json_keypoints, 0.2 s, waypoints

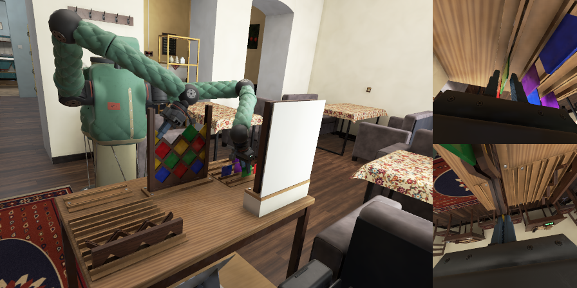R 726 37 250, 10 -63 -77, 99 15 0, 2. L 763 471 50, -6 35 -93, -99 -16 0, 24. Base. Camera 1700 -283 554, -81 50 -31, 50 86 8
{"right": {"points": [713.6, 113.3, 341.9, 714.8, 35.6, 249.8, 736.4, 39.0, 249.9]}, "left": {"points": [769.7, 428.9, 161.9, 741.1, 467.9, 49.9, 784.7, 474.9, 49.9]}, "base": [0.0, 0.0, 0.000]}

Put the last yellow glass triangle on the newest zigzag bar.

{"right": {"points": [713.8, 113.0, 339.4, 715.9, 35.5, 247.3, 735.7, 38.6, 247.3]}, "left": {"points": [769.5, 429.2, 161.9, 741.0, 468.2, 49.8, 784.5, 475.1, 49.9]}, "base": [0.0, 0.1, 0.000]}
